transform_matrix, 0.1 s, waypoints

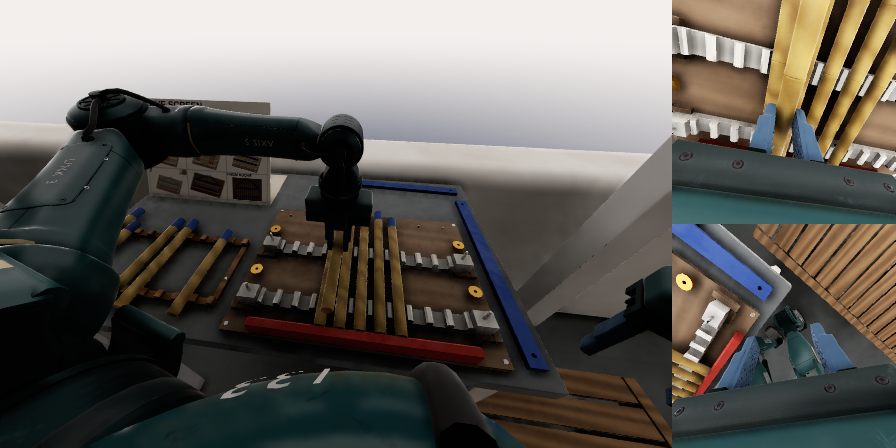R 304 -250 137, 0 1 -100, -41 -91 -1, 61. L 398 143 92, -1 1 -100, 24 -97 -1, 20. Base. Head 22 42. Camera 107 31 426, 69 28 -67, 37 -93 0
right matrix: 0.910 -0.414 0.000 0.304 -0.414 -0.910 0.010 -0.250 -0.004 -0.009 -1.000 0.137; gripper: 0.061
left matrix: 0.969 0.245 -0.012 0.398 0.245 -0.969 0.012 0.143 -0.009 -0.015 -1.000 0.092; gripper: 0.020
base: 0.000 0.000 0.000
head: 0.382 0.732

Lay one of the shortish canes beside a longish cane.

right matrix: 0.910 -0.414 0.000 0.305 -0.414 -0.910 0.012 -0.251 -0.005 -0.011 -1.000 0.138
left matrix: 0.967 0.255 -0.007 0.415 0.255 -0.967 0.001 0.078 -0.007 -0.003 -1.000 0.093; gripper: 0.000
head: 0.365 0.732
